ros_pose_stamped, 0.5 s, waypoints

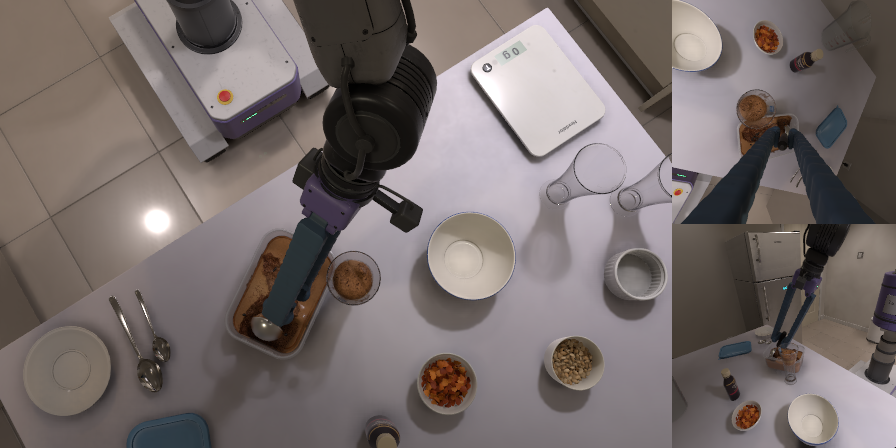R 873 -199 164, 16 -43 -89, 34 -82 45, 20. Camera 945 -158 985, -15 9 -98, 55 84 0
pose: {position: {x: 0.8732, y: -0.1987, z: 0.1644}, orientation: {x: 0.954, y: 0.186, z: 0.036, w: 0.230}}
gripper: {position: 0.0202}

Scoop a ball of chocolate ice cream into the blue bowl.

pose: {position: {x: 0.8905, y: -0.2413, z: 0.1759}, orientation: {x: 0.989, y: 0.121, z: 0.013, w: 0.082}}
gripper: {position: 0.0000}
